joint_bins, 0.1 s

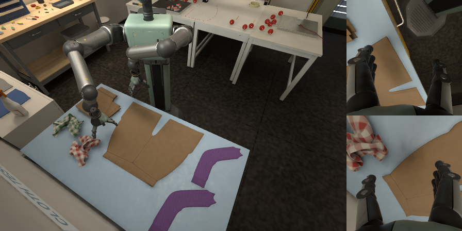R joints 104 26 -123 70 -69 20 -6, 643 -258 931, 0 -1 -100, -77 64 0, 126, tips 0 -76 145, 23 74 147, 0 74 147, -23 74 147. L joints 107 -11 -106 119 -66 6 163, 276 -94 929, -1 1 -100, -57 82 1, 126, tips 0 76 145, 23 -74 147, 0 -74 147, -23 -74 147. Torso joints 748. Base. Camera 1185 202 1824, -60 -2 -80, -4 100 0

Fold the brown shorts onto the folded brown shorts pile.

128 128 128 129 128 128 128 255 128 128 128 128 128 128 128 128 128 128 128 128 128 128 128 128 128 128 128 255 128 128 128 128 128 128 128 128 128 128 128 128 128 135 109 137
